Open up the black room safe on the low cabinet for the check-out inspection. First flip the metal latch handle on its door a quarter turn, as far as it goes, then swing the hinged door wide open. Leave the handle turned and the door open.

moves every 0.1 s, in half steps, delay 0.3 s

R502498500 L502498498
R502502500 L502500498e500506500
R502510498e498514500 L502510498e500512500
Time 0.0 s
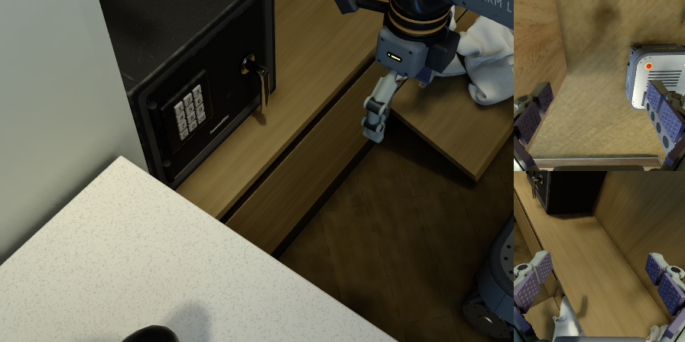C555 R617648560408537486472464589106e727616513 L541658391500600500562500579106e585574327

R502524498e498528500 L504524498e498522500
R502540498e498542500 L504540498e502544500
R502554500e494554499 L502552500e510578499
R502564500e491562495 L502564498e518606498
R502562500e494560497 L502562498e514596498
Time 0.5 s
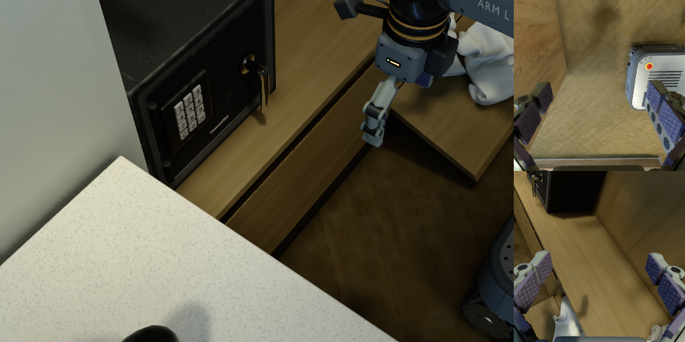C555 R617651560408537486472464589106e727618513 L541661390500600500562500579106e585576327

R502556500e496556498 L502556498e508574499
R502550500e498554500 L502550498e502558500
R502550500e498554500 L502550500e500556500
R502552498e498556500 L502552500e502560500
R502552498e498556500 L502552498e500556500
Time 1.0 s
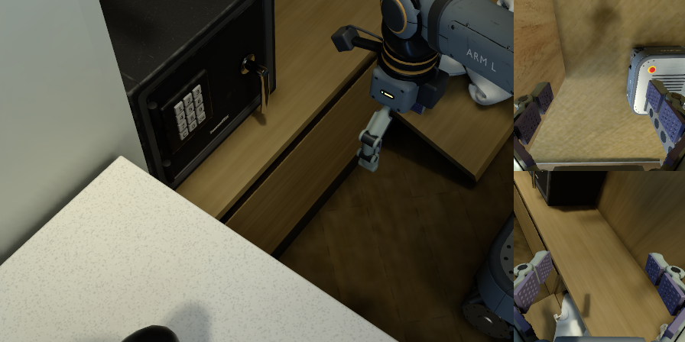C555 R617664560408537486472464589106e726630512 L541674390500600500562500579106e587594326

R502554498e498556498 L502552498e502558500
R502550500e498554500 L502550498e500550500
R502550500e498554500 L504550498e500552500
R502548500e498552500 L502548498e500550500
R502548500e498552500 L502546500e500550500
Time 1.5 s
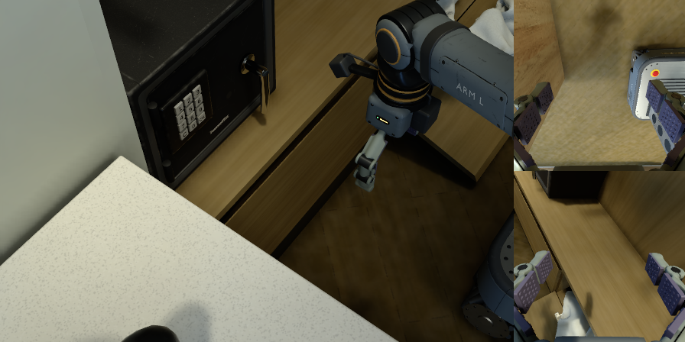C555 R617676560408537486472464589106e727642512 L541686390500600500562500579106e587605326

R502542500e502550502 L502540500e490526501
R502530500e502540504 L502530500e484500502
Le488492501
hold
R502500498
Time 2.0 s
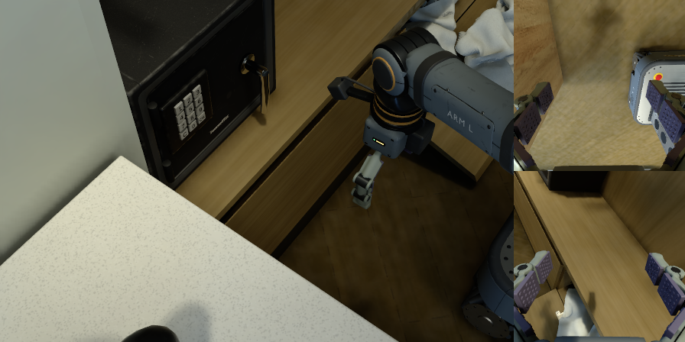C555 R617686560408537486472464589106e727653512 L541696390500600500562500579106e586615326

hold
hold
hold
hold
L490506519505500507493
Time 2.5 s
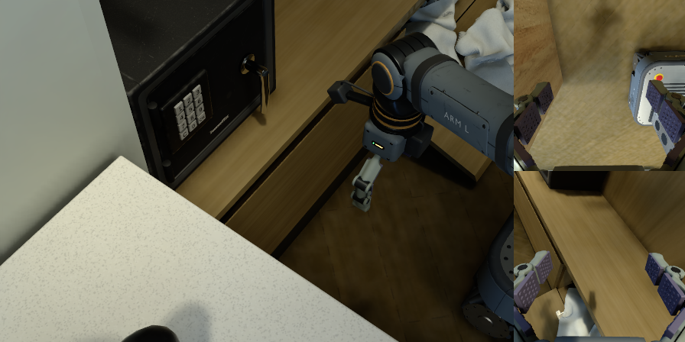C555 R617688560408537486472464589106e727656513 L541697391500600500562500579106e585614327

L479514543512500515483
L466526572519498522500
L455532594522498530473
L447536611526498535500
L443538617529498537483
L442538620529498539500
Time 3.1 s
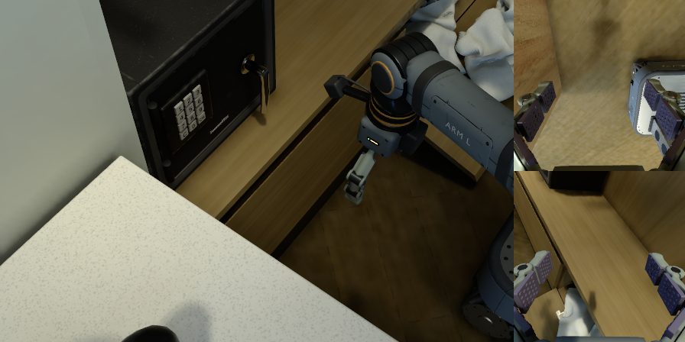C555 R617688560408537486472464589106e727656513 L538699396494600506562499579097e590632329

L442538620529498539487
L442536620529498539500
L441536618529498539500
L443536617529498539500
L443536617529498539500
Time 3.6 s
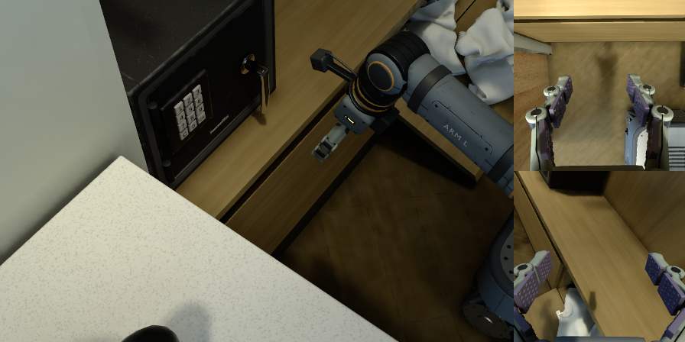C555 R617688560408537486472464589106e727656513 L524709423467591526561500579060e603666356

L448532609529498537500
L455526594524498533500
L470518566517498524500
L484508536510500515500
hold
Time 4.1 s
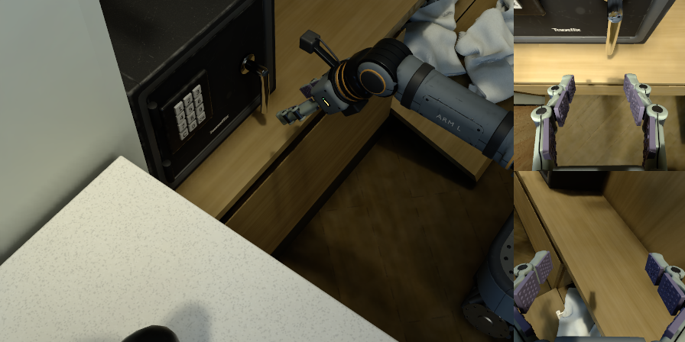C555 R617688560408537486472464589106e727656513 L512716445446574540560500580060e608673374

hold
hold
hold
hold
hold
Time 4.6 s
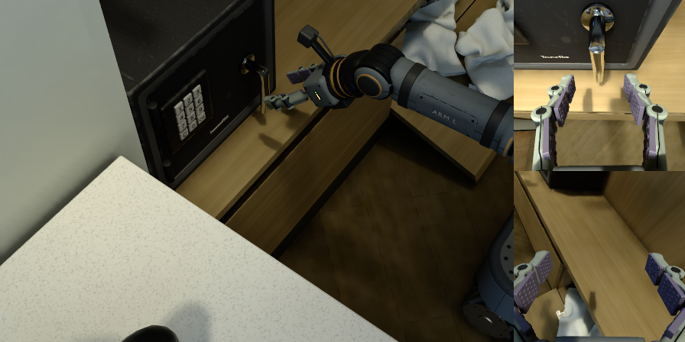C555 R617688560408537486472464589106e728656513 L508719454438564545559500580060e609674382

hold
L500496496
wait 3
L498504502500500500485
L480526516
L459548531502498500476
L452556536
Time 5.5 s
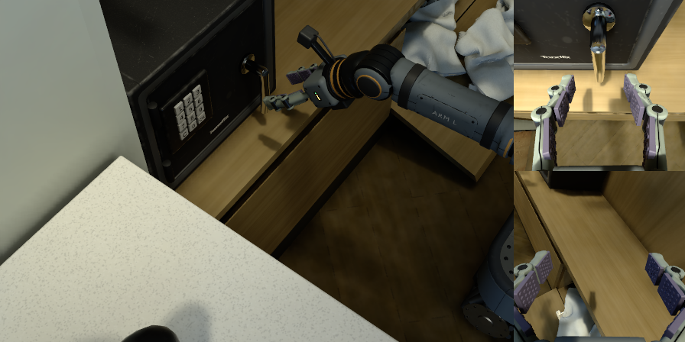C555 R617688560408537486472464589106e727656513 L508719454438564545559500580060e609674381

L459550531
L476530519
hold
hold
L502498498500500500473
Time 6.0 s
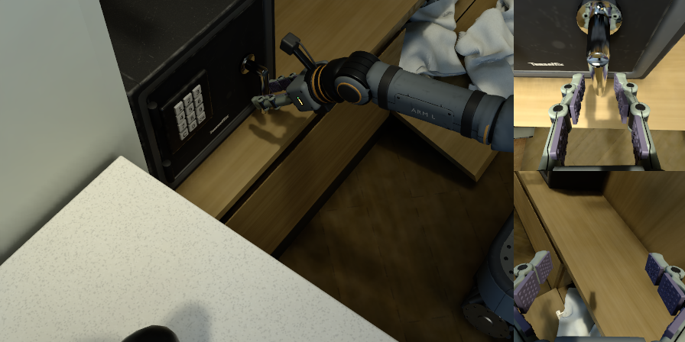C555 R617688561408537486472464589106e727656513 L500728459438564545559499581036e602670391

hold
hold
hold
hold
hold
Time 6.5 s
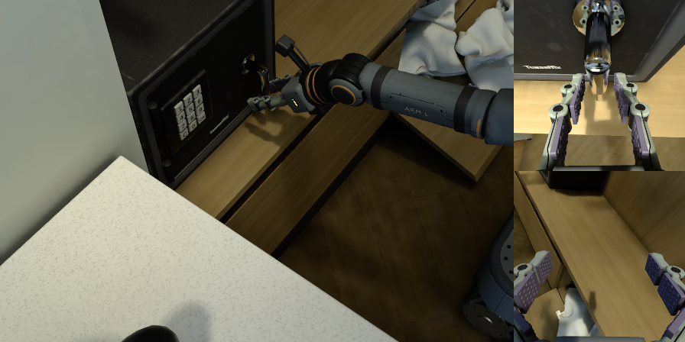C555 R617688560408537486472464589106e728656513 L499729460438564545559500581034e600669393

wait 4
L502498500
hold
hold
L497496494489502507500
L493496489480504516500
L488494483469506526500
L483494478461506531500
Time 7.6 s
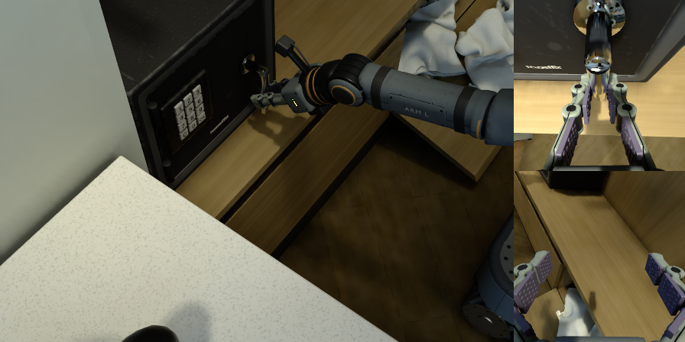C555 R617688560408537486472464589106e728656513 L499729460438564545559500581016e600669393

L481492476458504533500
L481490474456504535500
L481488474456504533500
L481484474456504533500
L481482476456504533500
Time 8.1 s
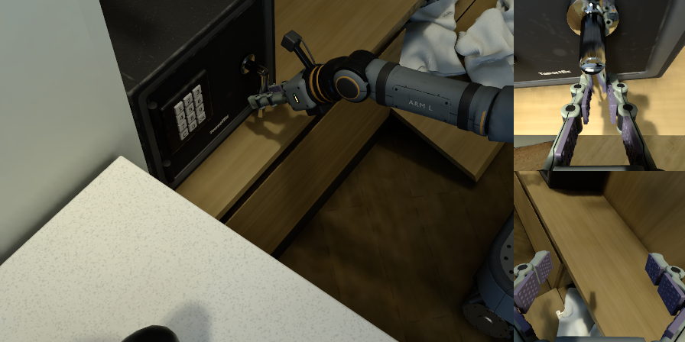C555 R617688561408537486472464589106e728656513 L497729459431562537560521577017e602670394

L481480476456504533500
L483478478455504531500
L483476478455504531500
L485474478453504532500
L485472480453504532500
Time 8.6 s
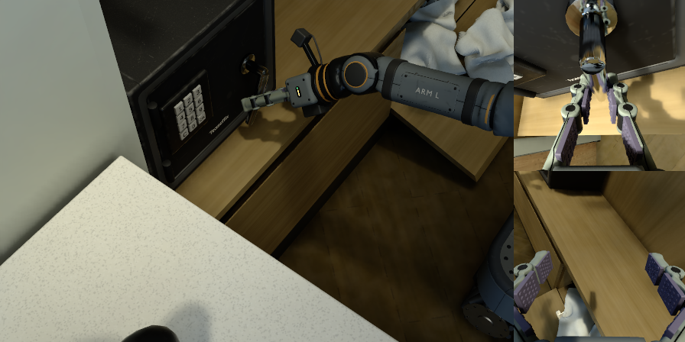C555 R617688561408537486472464589106e728656513 L494727454419554522554555564017e604670398

L488470481455502531500
L488468483455502531500
L488468483455502531500
L490466485453502532500
L490464487453502532500
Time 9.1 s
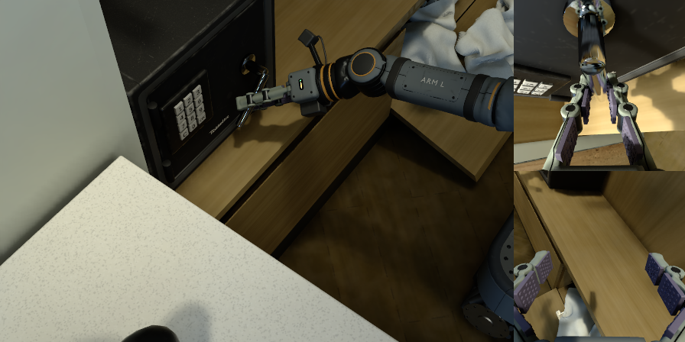C555 R617688561408537486472464589106e728656513 L492725452411544513545577545017e604670400

L493462489453502532500
L495462491455500531500
L495462493455500531500
L497460494455500531500
L500460496457500531500
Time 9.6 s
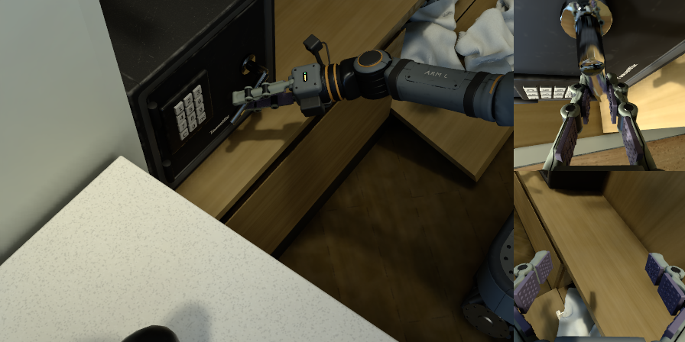C555 R617688561408537486472464589106e728656513 L490721450405530504530594519017e604669403

L502462498461500529500
L504466496467502524500
L516470480476512519500
L528476460486522516500
L539476437490534515500
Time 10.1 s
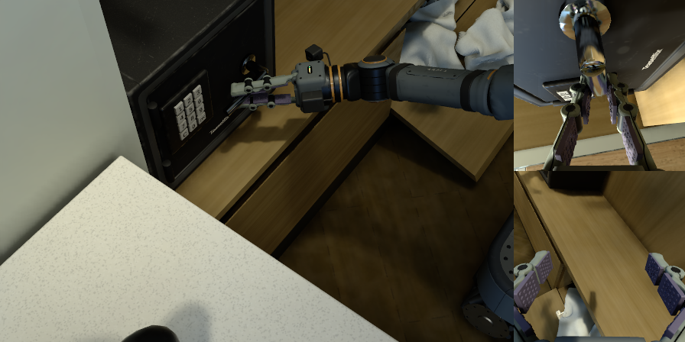C555 R617688560408537486472464589106e728656513 L490716449401512499512599490017e602667406

L543474418494540515500
L540474409494542515500
L531474408496542515500
L522474413496540517500
L513478424500536514523
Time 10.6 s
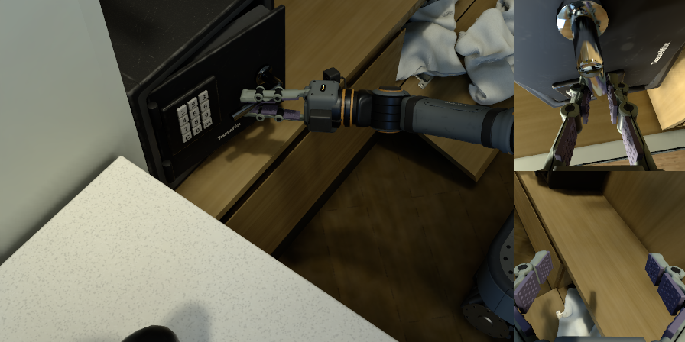C555 R616688560408537486471464589106e728656513 L495715441402506518503598482018e612674389

L508478449499522512500
L505478473
hold
L502496496499498506500
hold
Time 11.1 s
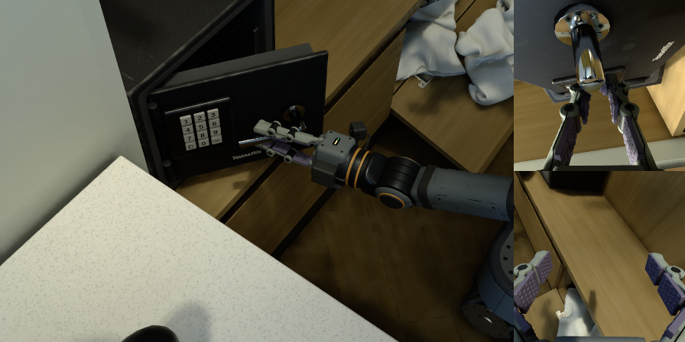C555 R616688560408537486471464589106e728656513 L500714424412503547495598483025e614673364

hold
hold
L520506498505500487500
L544512501509500475500
L581514505511502473500
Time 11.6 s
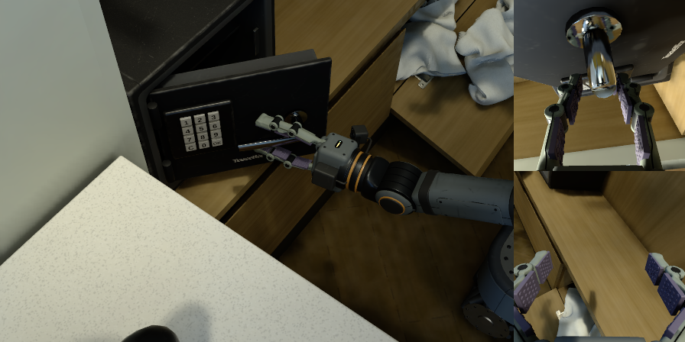C555 R617688560408537486472464589106e727656513 L500712423412500547491598482042e613672364

L610510511512502478500
L627510519509500487500
L630514529507498491492
L620520548507496493500
L601528569505492491474
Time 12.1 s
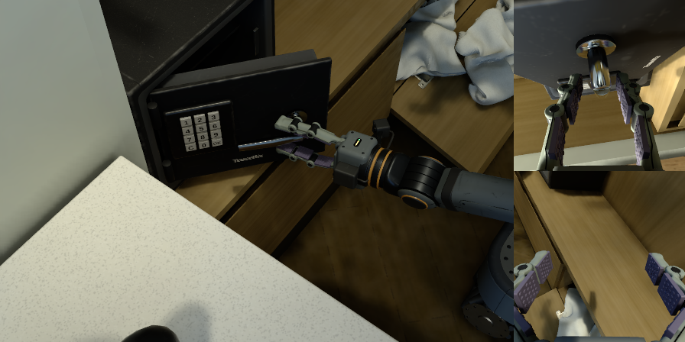C555 R617688560408537486472464589106e727656513 L511714424412509548504599488042e622673358

L561534593505490489500
L519538609503486490478
L471536612501486488500
L436530604501484488500
L409520583498480484500
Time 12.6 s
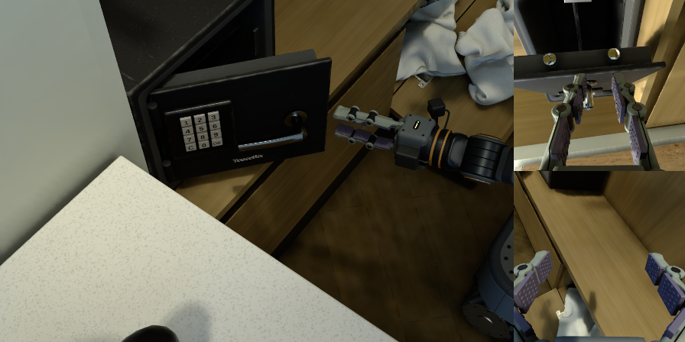C555 R617688560408537486472464589106e727656513 L534720436411513543511599493025e642675367

L401514552498474482500
L434508490496470480500
L482504430495468478500
L519502385493468479500
L529498368496470480500
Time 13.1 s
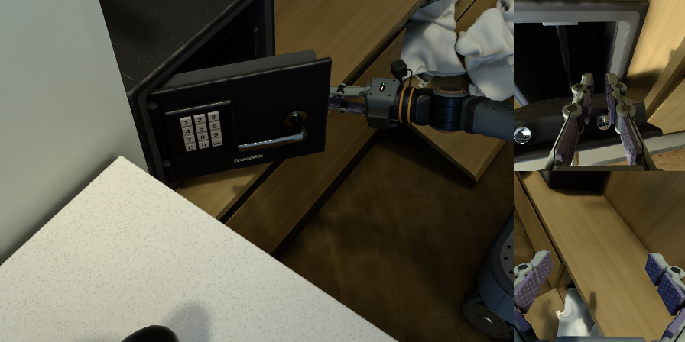C555 R617688561408537486472464589106e727656513 L520725456407521530520598496014e629677392

L523498356496468480500
L511498356496466480500
L499498355495462478500
L485498357495462478500
L471498358497460476500
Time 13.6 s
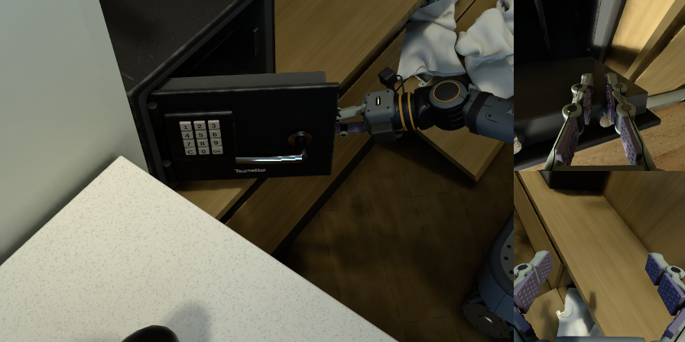C555 R617688561408537486472464589106e728656513 L521726435407535508535594499014e634678383

L459498362497458476500
L446498367499458474500
L437496377501458474500
L440494398501464478500
L451496425502472484500
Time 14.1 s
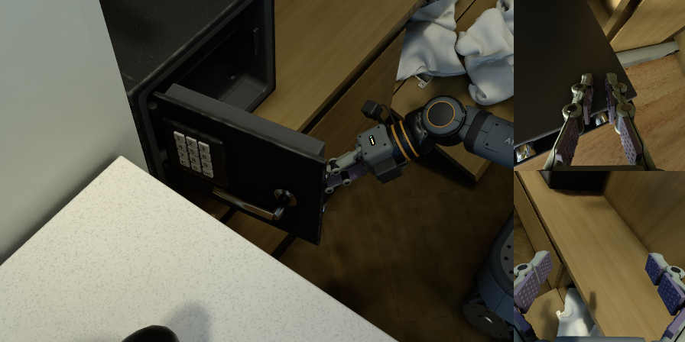C555 R617688560408537486472464589106e727656513 L518726405415550482550586509014e629676368

L471496457501482490500
L485496480
hold
hold
hold
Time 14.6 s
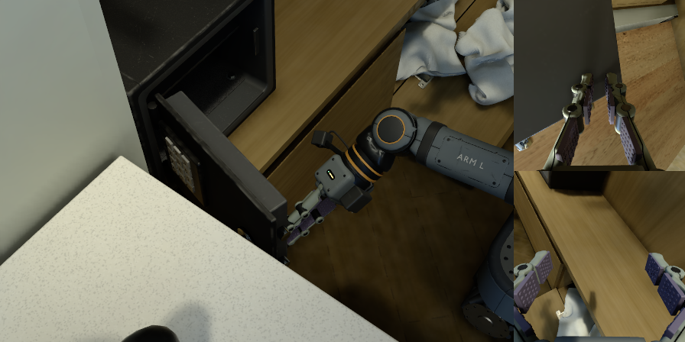C555 R617688560408537486472464589106e727656513 L507726385431563465558578523014e612671361

L525498527500506500506
L553498556500512500540
L576500580500516500540
L581498587500516500540
L574498582500516500540
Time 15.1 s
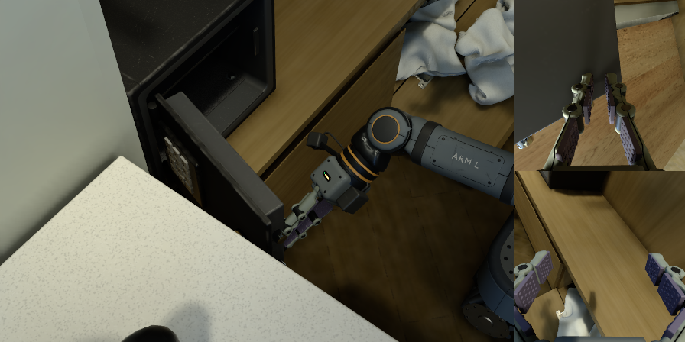C555 R617688560408537486472464589106e727656513 L507725385431563464559577524014e612671362

L563498571502514500540
L542498545502510500540
L521500522500504500538
hold
L500500500500500500500
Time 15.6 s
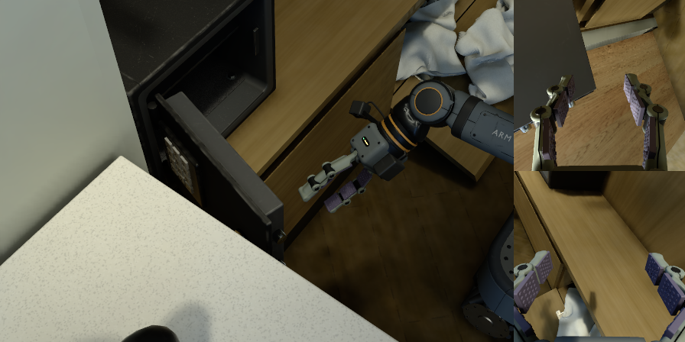C555 R617688560408537486472464589106e727656513 L523725403428563472561577517068e627676369

hold
hold
L502498498
hold
hold
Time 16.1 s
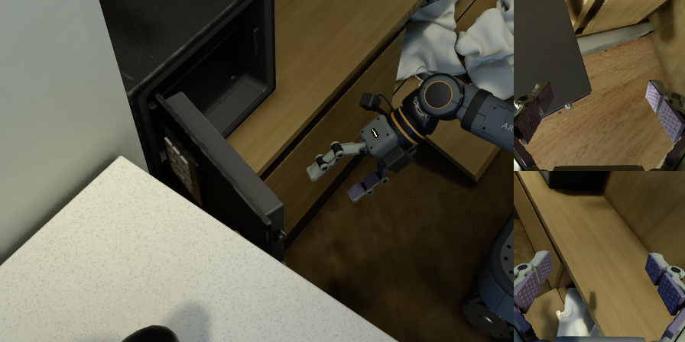C555 R617688560408537486472464589106e727656513 L525725406427563473562577516106e629677371

hold
hold
hold
hold
hold
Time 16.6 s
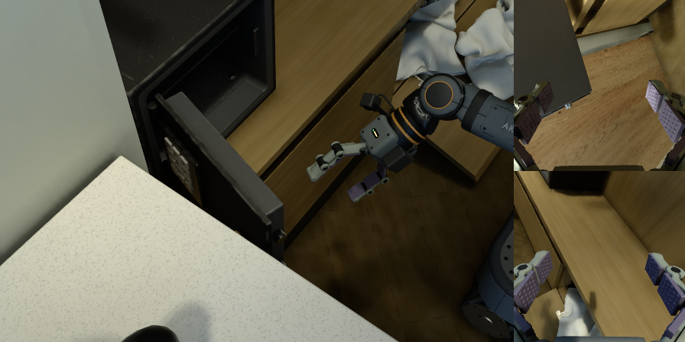C555 R617688560408537486472464589106e727656513 L525725406427563473562577516106e629677371

done
